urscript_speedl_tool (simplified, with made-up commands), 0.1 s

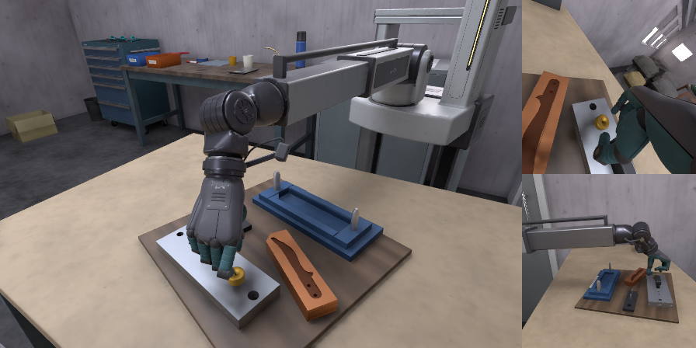R -53 344 345, 1 100 5, -13 5 -99, 19, tips 17 21 105, 17 74 105, 6 36 85, -9 31 77, -18 32 67. Base. Camera 407, -1 48 88, 100 3 0

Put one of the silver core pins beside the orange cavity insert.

speedl(in_tool([-0.072, -0.185, -0.049, 0.03, 0.07, 0.92]), a=5)
rq_move(223)
set_thumb([0.005, 0.032, -0.001])
set_index([0.005, -0.035, 0.000])
set_middle([0.000, 0.000, 0.000])
set_ring([0.000, 0.000, 0.000])
set_little([0.000, 0.000, 0.000])
set_base([0.000, 0.000, 0.00])
